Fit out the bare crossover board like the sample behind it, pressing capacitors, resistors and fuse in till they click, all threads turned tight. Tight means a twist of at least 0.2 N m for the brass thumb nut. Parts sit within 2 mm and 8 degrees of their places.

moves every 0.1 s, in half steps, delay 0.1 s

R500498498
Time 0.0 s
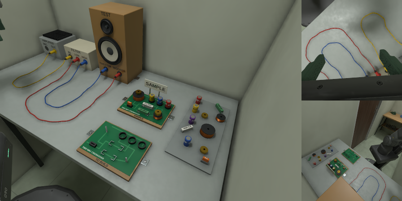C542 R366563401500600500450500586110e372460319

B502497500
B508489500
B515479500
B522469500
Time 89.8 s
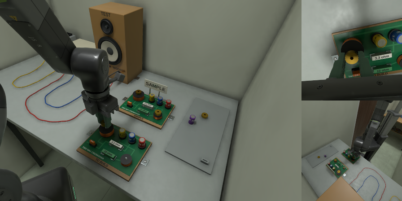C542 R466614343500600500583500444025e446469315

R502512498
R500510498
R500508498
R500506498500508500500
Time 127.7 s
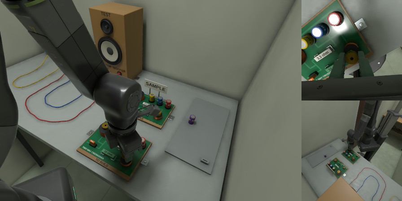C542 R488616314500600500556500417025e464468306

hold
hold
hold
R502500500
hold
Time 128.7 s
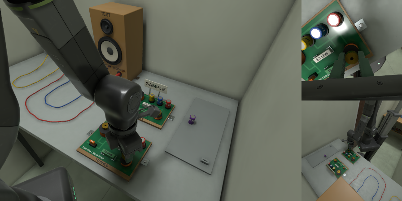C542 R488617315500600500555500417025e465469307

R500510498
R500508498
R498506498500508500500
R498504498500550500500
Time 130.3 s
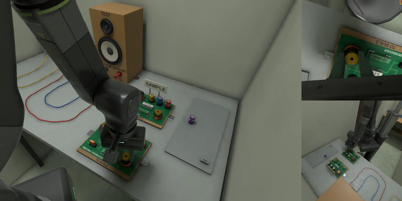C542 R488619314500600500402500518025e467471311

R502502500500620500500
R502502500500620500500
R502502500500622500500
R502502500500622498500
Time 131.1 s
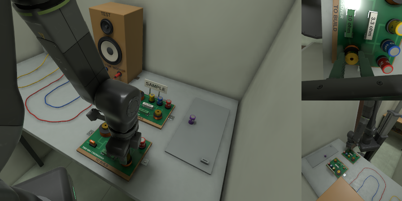C542 R487619315500600500538500593025e467471311

R503502497500620500500
R503502497500620500500
R503502497500614498500
R503502497500572500500
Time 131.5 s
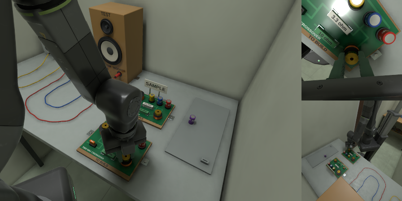C542 R488619315500600500596500529025e467471311

R501502496500528500500
hold
hold
R500500498
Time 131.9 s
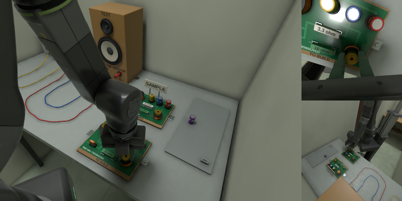C542 R488619315500600500600500498025e467471311

hold
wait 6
R500500498500500500510
R500500498500500500509
hold
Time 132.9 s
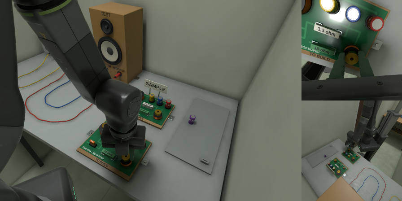C542 R488619315500600500600500498025e467471311

hold
hold
hold
hold
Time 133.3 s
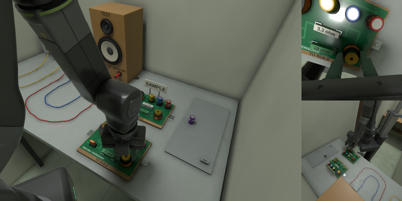C542 R488619315500600500600500497034e467471311

R498498498500470500500
R500498498500422500500
R500500498500390498500
R500500498500382498500
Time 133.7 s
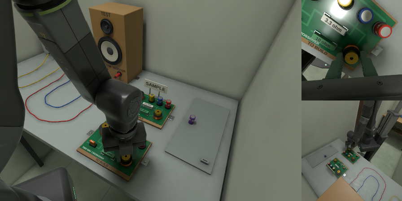C542 R488619315500600500594500534034e467471311

R498500498500380500500
R498498498500380500500
R500500498500380500500
R500500498500380500500
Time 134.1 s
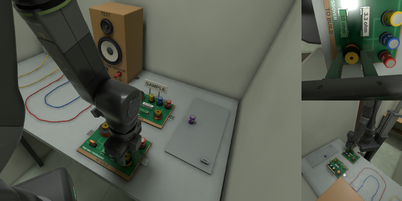C542 R488619315500600500533500594034e467471311

R500500500498380500500
R498498500500380500500
R498498498500380500500
R500500498500380500500
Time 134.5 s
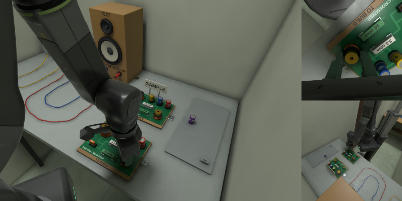C542 R488619315500600500448500585034e467471311

R500500498500380500500
R500500500500380500500
R500498500500380500500
R498500498500380500500
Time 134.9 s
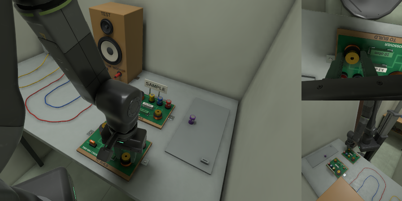C542 R488619315500600500401500513034e467471311

R500500498500382500500
R500500498500382500500
R500498500500380500500
R498498500500380500500
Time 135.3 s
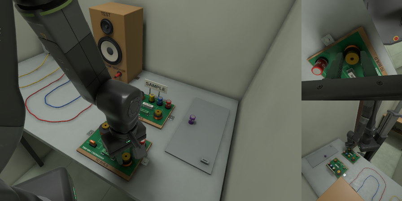C542 R488619315500600500427500432034e467471311

R498500500500380500500
R500500498502380500500
R500500498502380500500
R500498498500380500466
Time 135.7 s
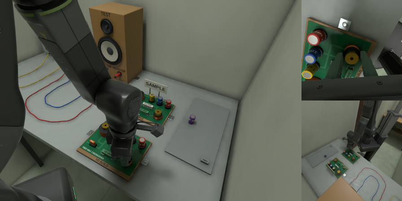C542 R488619315500600500507500400034e467471311

R498498498500410498500
R500500500500458500500
hold
R500500498500500500500
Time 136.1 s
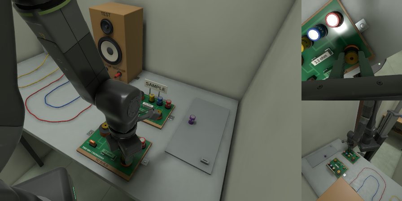C542 R488619315500600500556500417025e467471311

hold
hold
R500500498500532500500
R500500498500580500500
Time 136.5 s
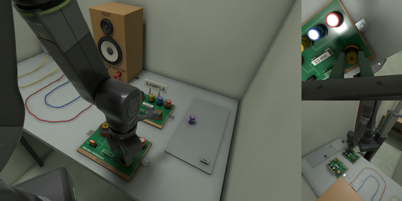C542 R488619315500600500554500416025e467471311

R500500498500610500500
R500500498500618500500
R500500498500620500500
R500500498500620500500
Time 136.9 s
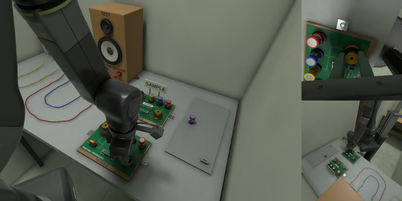C542 R488619315500600500477500403025e467471311

R500500498500620500500
R500500498500620500500
R500500498500620500500
R500500498500620500500
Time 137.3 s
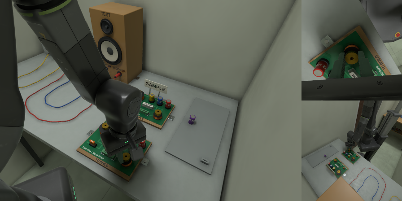C542 R488619315500600500406500467025e467471311

R500500498500620500500
R500500500500620500500
R500500498500620500500
R500500498500620500500
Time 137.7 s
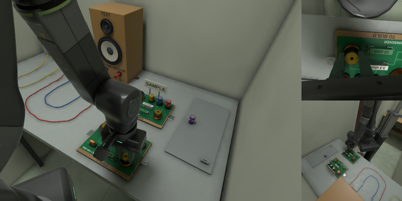C542 R488619315500600500409500542025e467471311

R500500498500620500500
R500500498500620500500
R502500498500620500500
R502500498500620500500
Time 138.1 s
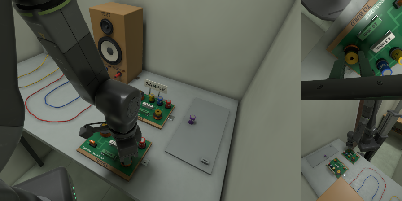C542 R488619315500600500475500597025e467471311

R502500498500620500500
R502500498500620500500
R500500498500620500500
R500500498500620500500
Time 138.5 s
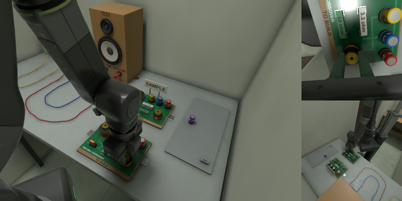C542 R488620315500600500560500580025e467471311

R500500498500620500500
R500500498500620500510
R500500498500590500509
R500500498500542500500
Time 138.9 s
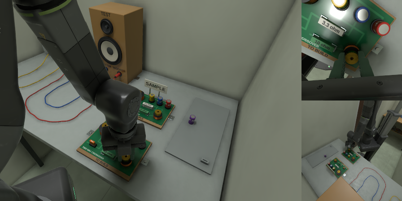C542 R488620315500600500600500502025e467471311

hold
hold
hold
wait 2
R500500498500450500500
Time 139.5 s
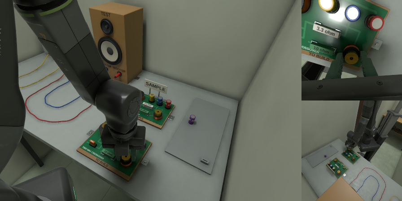C542 R488620315500600500600500497034e467471311

R500500498500402500500
R500498498500382500500
R498498498500380500500
R498500500500380500500
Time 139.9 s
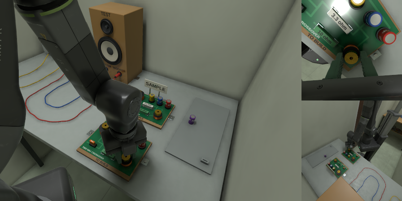C542 R488620315500600500586500552034e467471311

R500500500500380500500
R500500500500380500500
R500498498500380500500
R498498498500380500500
